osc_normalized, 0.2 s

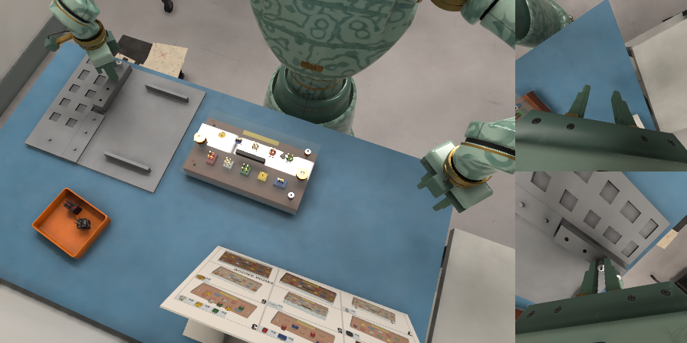R 352 -474 874, 0 -1 -100, -69 -73 1, 12. L 472 311 963, -1 0 -100, 69 72 -1, 40. Base. Camera 811 73 1671, -37 -13 -92, -31 95 -1

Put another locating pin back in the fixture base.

[0.003, 0.000, 0.034, 0.000, 0.000, 0.000, 0.99, 0.000, 0.000, 0.000, 0.000, 0.000, 0.000, 0.28, 0.000, 0.000, 0.000]
